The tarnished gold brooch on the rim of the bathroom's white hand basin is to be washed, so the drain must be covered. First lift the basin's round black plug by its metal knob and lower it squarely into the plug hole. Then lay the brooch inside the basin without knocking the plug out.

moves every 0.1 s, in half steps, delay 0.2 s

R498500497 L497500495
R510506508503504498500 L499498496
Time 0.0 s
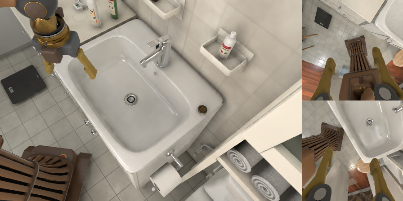C563 R445615327499600499599501488100e381529298 L351614377500600500599500488100e297536323

R526518528508512494489
R544536554512520489500
R560548578517528486486
R568556596519532485500e555548595
R569560605520534484483e554558601
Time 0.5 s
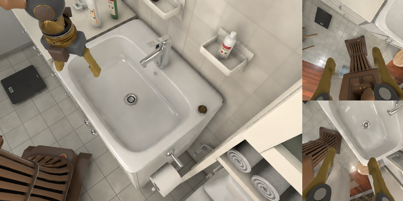C563 R450619333503600503598498481086e384529301 L351614376500600500599500488100e297535323

R567560612522534483500e548566603
R563560614522534483484
R562558615522532483500
R560558616522532483490
R563556617522532483500
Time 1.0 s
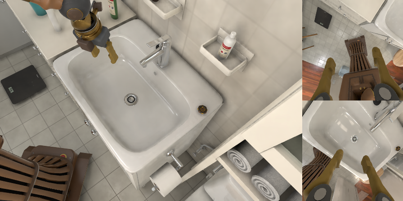C563 R462630354514598514591492460052e393538316 L351614376500600500599500488100e297535323

R563556617522534483500e528612595
R568556614524534481500e525624594
R570556610524536481500
R576554601525538480500
R579554591525538480497
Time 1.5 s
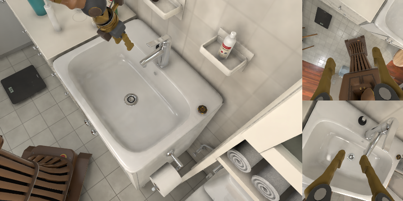C563 R475643379530593522578490438042e399553332 L351614376500600500599500488100e297535323

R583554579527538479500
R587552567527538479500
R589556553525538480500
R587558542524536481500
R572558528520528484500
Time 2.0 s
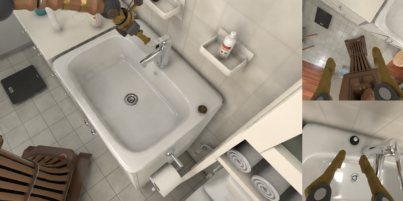C563 R494656400550583526553494416039e406577344 L351614376500600500599500488100e297535323

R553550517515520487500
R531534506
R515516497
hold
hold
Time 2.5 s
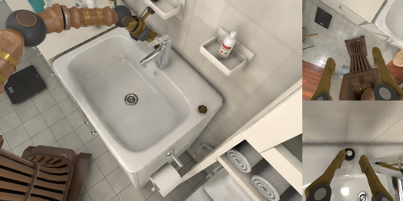C563 R506666407561575525538499407039e415600347 L351614376500600500599500488100e297535323

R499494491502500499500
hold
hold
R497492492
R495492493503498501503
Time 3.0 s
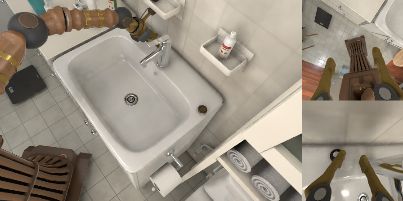C563 R507667407562575525538500407039e415601346 L351614376500600500599500488100e297535323

R491494501503492501500
R482494510502486499505
R474496522502476499500
R470496530502470499500
R474504532503468501500
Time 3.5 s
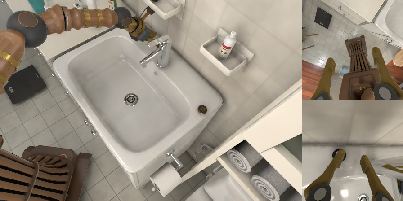C563 R506667409561574528542500409044e415600346 L351614376500600500599500488100e297535323

R483512528503474501500
R495520521501482502500
R503524512501490502497
R509524503
R509520496
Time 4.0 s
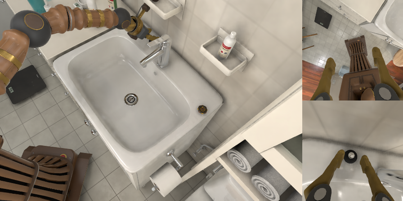C563 R502671417555574539558500419044e418599346 L351614376500600500599500488100e297535323

R504510492
hold
R495494486
R494492485502500499460
hold
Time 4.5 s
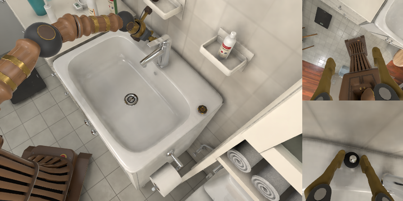C563 R504675419554575539559500419041e423607344 L351614376500600500599500488100e297535323

hold
hold
hold
hold
hold
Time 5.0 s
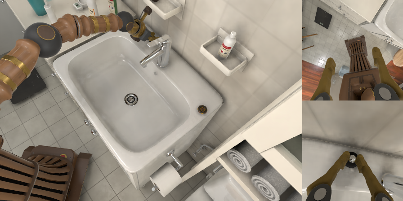C563 R504675419554574539559500419018e423607344 L351614376500600500599500488100e297535323

hold
hold
hold
hold
R496490483e525522488
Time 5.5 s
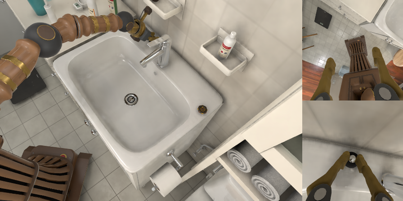C563 R504675419554574539559500419018e423607344 L351614376500600500599500488100e297535323

Re534514486
hold
R499492484e538520481
R497492485e536522482
Re539524483
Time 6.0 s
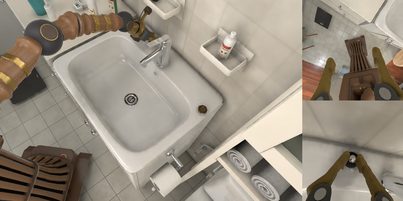C563 R504675419554574539559500419018e425604343 L351614376500600500599500488100e297535323

R498492487
R497494485e531536486
R493496486e531536486
R494494487500498500500e530538484
R494494487e530540484
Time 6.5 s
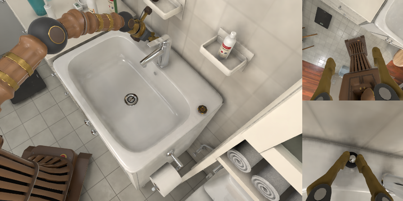C563 R504675419554574540559500419018e429601341 L351614376500600500599500488100e297535323

Re529544485
R490494490
Re523546487
R483480485502502499500
R477462477502508499500
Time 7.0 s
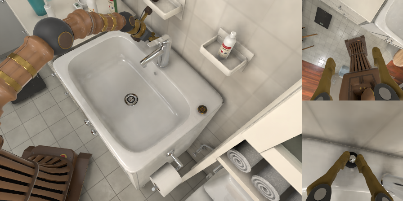C563 R504675419554575540559500420018e435598339 L351614376500600500599500488100e297536323

R457450459502516499500
R437452436500526500500
R427466414500536500500
R426484398499544498500
R429506389497548499500
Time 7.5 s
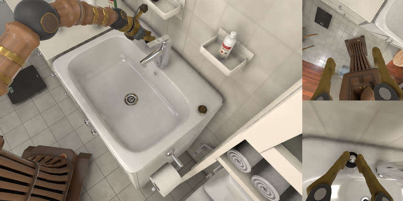C563 R500669414557574536553501415018e430586339 L351614376499600500599501488100e297536323

R434522385497548499500
R440536384499548498500
R446550385499548498500e435544525
R454562386500548500500e451552521
R462570388498548501500
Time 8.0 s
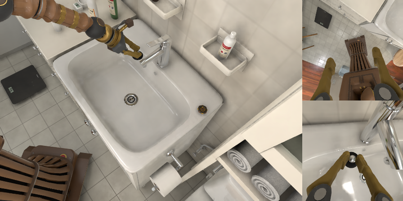C563 R486669392565574516523501403018e405577344 L351614376499600500599501488100e297536323

R473582390498546501500
R481590397498544501500
R488598411500540500500
R496598430500534500500
R499586452500526500500
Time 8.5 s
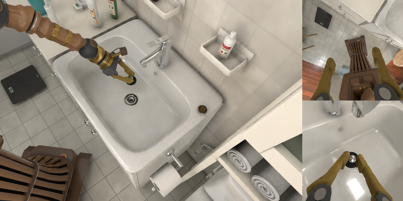C563 R479687368567574491486501401018e396587347 L351614376500600500599500488100e297536323

R500568471500518500500
R499544484
hold
hold
hold
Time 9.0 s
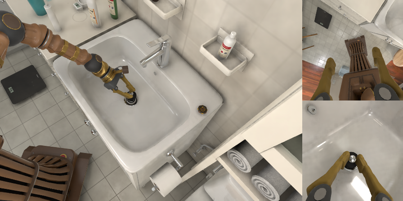C563 R479702360565574481470501404018e398602349 L351614376500600500599500488100e297536323

hold
hold
hold
R498496497
hold
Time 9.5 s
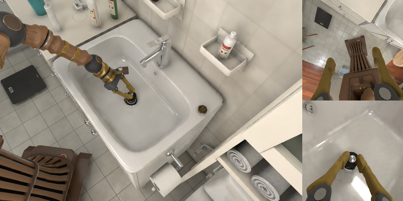C563 R479703360565574481470501404018e398603349 L351614376500600500599500488100e297536323

hold
hold
R498514494
R498528494498502501500
R498536494
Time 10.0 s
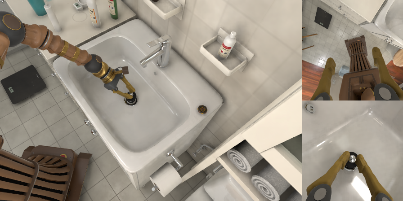C563 R479703360565574481470501404018e398603349 L351614376500600500599500488100e297536323

R498530497
R497524495501500502500
R498516497
R498510497
hold
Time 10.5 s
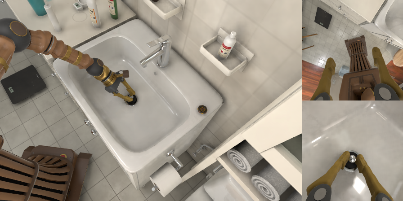C563 R479709360564574479469500405018e399608349 L351614376500600500599500488100e297536323

hold
hold
R498498497500500500526
hold
hold
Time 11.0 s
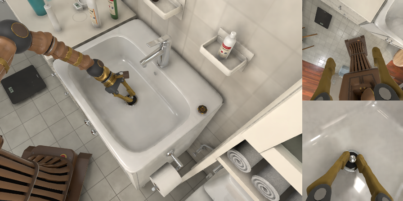C563 R479710360564574480470500405018e400609348 L351614376500600500599500488100e297536323

hold
hold
R499498496
hold
hold
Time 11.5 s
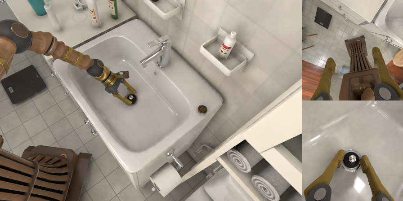C563 R479710360564574480469500405044e400609348 L351614376500600500599500488100e297536323

R502476492
R509450484500500500504
R523424470501500502500
R539412454501500502509
R557410442
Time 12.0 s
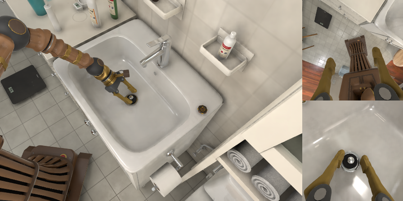C563 R480707359564574480470500405044e399607349 L351614376500600500599500488100e297536323

R567412435499500503513
R579418434
R585422437501500504503
R592428440
R597430446
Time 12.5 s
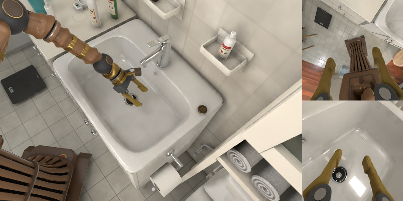C563 R493687347562576480470500405060e408589347 L351614376500600500599500488100e297536323

R602434450501502502500e600460451
R606434457501500502500
R609438462501500502500
R613444467501500502500
R616452472501500502500
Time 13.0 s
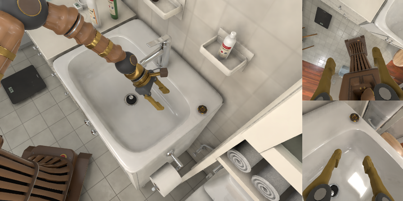C563 R515673338561577481470500405060e427576337 L351614376500600500599500488100e297535323

R620462477501500502500
R615480480501500502500
R601500482501500502500
R576514484
R550522488
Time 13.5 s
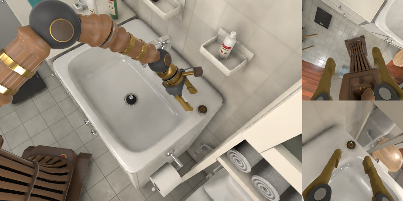C563 R539666334559579481469500405060e448574322 L351614376500600500599500488100e297535323

R525516490
hold
hold
R496500498
hold
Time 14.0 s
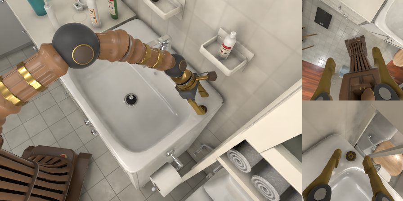C563 R548669332558579481469500405060e457582317 L351614376500600500599500488100e297535323

hold
R504514495
R513530491
R517540489
R517536489
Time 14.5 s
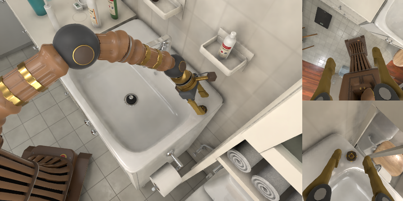C563 R549671332559579481469500405060e457583317 L351614376500600500599500488100e297535323

R510526490
R506516491
R503508493
hold
hold
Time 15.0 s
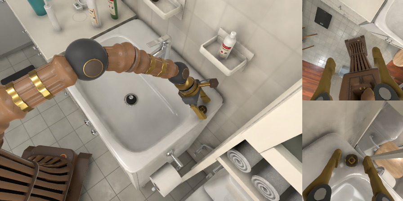C563 R552678331558579481469500405060e460592315 L351614376500600500599500488100e297535323

R497498495500498500460
R497498495500498500460
R497498495500500500460
R495498493500500500460
R497498495500500500490
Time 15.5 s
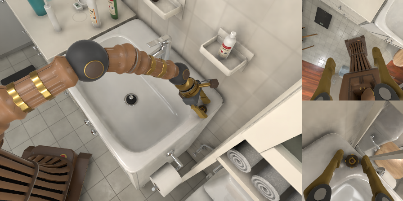C563 R553678331559579481470500405050e461592315 L351614376500600500599500488100e297535323

R497498495500500500490
R497498495500500500490
hold
hold
hold
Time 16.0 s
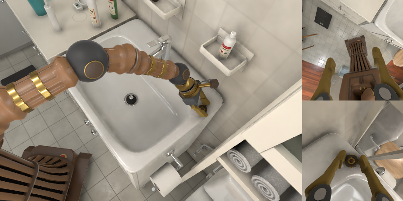C563 R552678331558579481470500405036e461593315 L351614376500600500599500488100e297535323

hold
R486478497
R471460500
R441452509500502500500
R407460510499504498500
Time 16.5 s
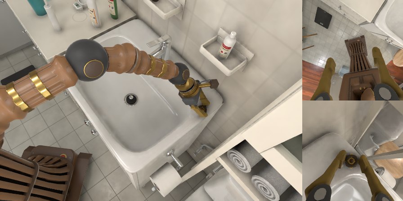C563 R552678331558579481469500405036e461592315 L351614376500600500599500488100e297535323

R386486510499506498500e421458573
R377512511499508498500
R376538514498508501500
R379556517498508501500
R388572523
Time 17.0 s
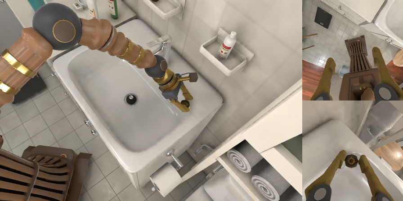C563 R532673334559578480467501406036e447578325 L351614376499600500599501488100e297535323

R397582526500506500500
R409594533500506500500
R420600535
R435602537501504502500
R448598533501504502500
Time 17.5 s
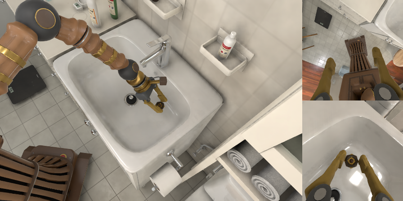C563 R510689339558578477462500407036e430586339 L351614376500600500599500488100e297535323

R464584525
R477568516
R487550509
R492536503
R497524499
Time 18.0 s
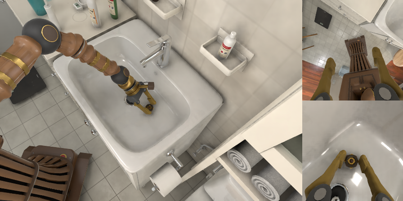C563 R501707345557579475460500408036e423604344 L351614376500600500599500488100e297535323

R499516498
hold
hold
hold
R499500496500500500520
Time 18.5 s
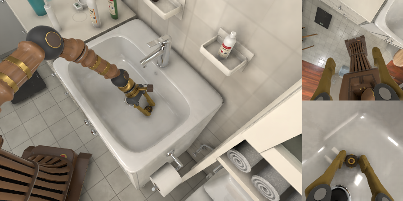C563 R501713346557579475460500408036e424609343 L351614376500600500599500488100e297535323

hold
hold
R501500497
R499494496
R499472496
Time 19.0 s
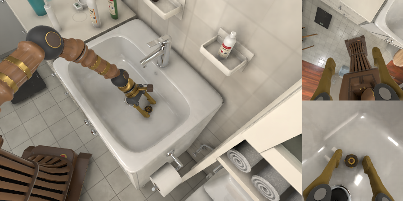C563 R500713346557579475460500408056e424609343 L351614376500600500599500488100e297535323

R498442494
R492406488e493428505 Le510524529
R485382481e485406503
R480370475e481390496
R476366468
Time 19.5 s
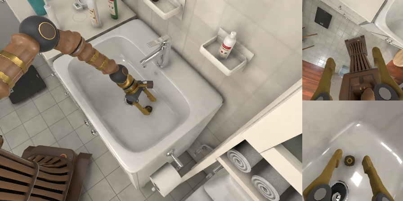C563 R500703345557579476460500408056e422602344 L351614376500600500599500488100e297535323

R475370466
R476380468
R482400474
R486426480
R493456486
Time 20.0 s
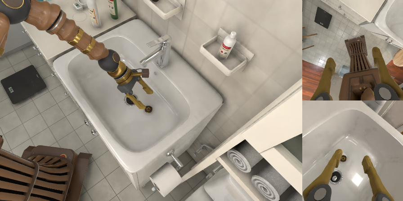C563 R495676340557579476461501408056e416576342 L351614376499600500599500488100e297535323

hold
R499492496
hold
hold
hold
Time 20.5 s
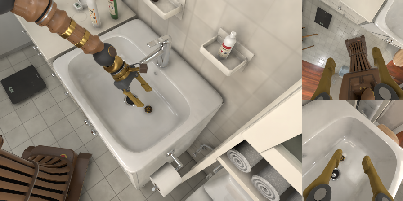C563 R494669338557579475460500408056e414567339 L351614376500600500599500488100e297535323

hold
hold
hold
hold
hold
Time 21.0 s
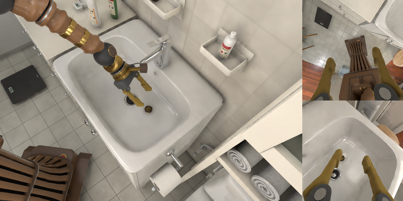C563 R494669338557579475460500408056e414567339 L351614376500600500599500488100e297535323

hold
hold
hold
hold
hold
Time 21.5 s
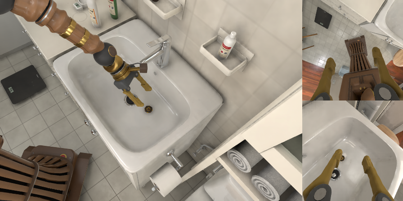C563 R494669338557579475460500408056e414567339 L351614376500600500599500488100e297535323

hold
hold
hold
hold
hold
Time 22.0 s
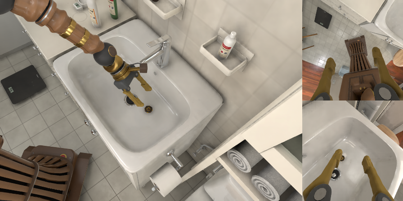C563 R494669338557579475460500408056e414567339 L351614376500600500599500488100e297535323

done
